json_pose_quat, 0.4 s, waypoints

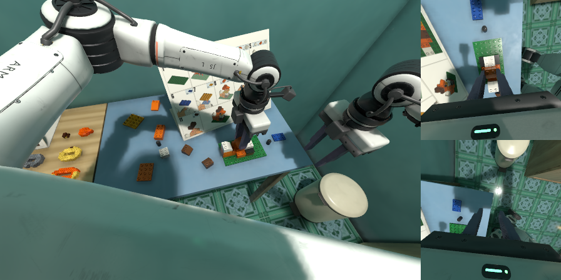R 420 -255 88, 0 0 -100, -89 -45 0, 47. L 436 -28 70, 0 0 -100, -89 -46 0, 30. Head 12 57. Camera 138 15 512, 53 11 -84, 21 -98 0
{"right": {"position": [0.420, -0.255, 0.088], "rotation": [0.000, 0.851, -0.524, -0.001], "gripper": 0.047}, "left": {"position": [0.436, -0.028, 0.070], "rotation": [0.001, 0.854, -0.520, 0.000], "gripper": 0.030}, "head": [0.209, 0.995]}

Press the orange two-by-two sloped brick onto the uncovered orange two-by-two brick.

{"left": {"position": [0.436, -0.028, 0.056], "gripper": 0.000}}
